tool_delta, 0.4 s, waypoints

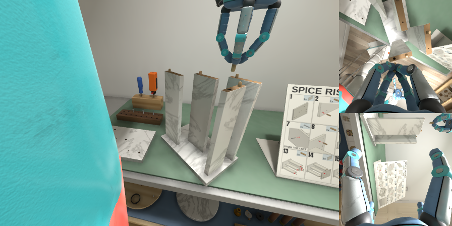R 277 232 -17, 9 1 100, 71 -71 -6, 126, tips 0 -86 115, 86 0 115, 0 86 115, -86 0 115. L 132 30 271, 1 100 0, 46 -1 89, 2, tips 0 6 123, 9 0 122, 0 -9 123, -6 0 123. Base. Head 59 30. Camera 399, 0 50 87, 100 0 0

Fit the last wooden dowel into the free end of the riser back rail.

R500500500501501500500t500500500i500500500m500501499r500500500 L499494500500500503499t501484489i475499482m502526481r522499484 B500500500 E499500
